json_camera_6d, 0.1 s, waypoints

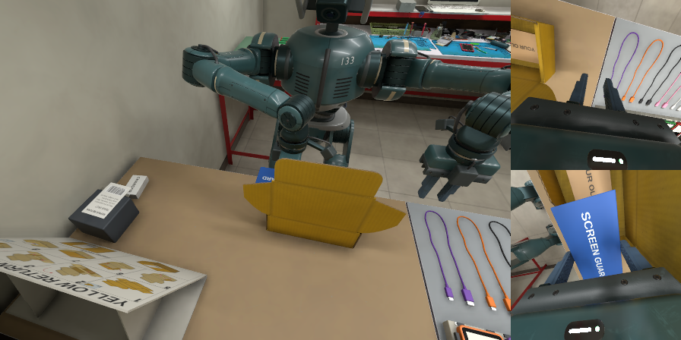R 89 28 640, 2 70 71, -25 69 -68, 84. L 407 54 546, 3 70 71, 97 16 -20, 30. Base. Camera 606, -2 -71 -71
{"right": {"position": [0.089, 0.028, 0.640], "rotation": [0.969, 0.164, -0.187, -0.248, 0.691, -0.679], "gripper": 0.084}, "left": {"position": [0.407, 0.054, 0.546], "rotation": [0.255, -0.694, 0.673, 0.967, 0.161, -0.200], "gripper": 0.030}, "base": [0.000, 0.000, 0.000]}

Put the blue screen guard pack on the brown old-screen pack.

{"right": {"position": [0.160, 0.058, 0.629], "rotation": [0.969, 0.160, -0.191, -0.248, 0.687, -0.683], "gripper": 0.082}, "left": {"position": [0.408, 0.054, 0.546], "rotation": [0.255, -0.688, 0.680, 0.967, 0.162, -0.199], "gripper": 0.030}, "base": [0.000, 0.000, 0.000]}
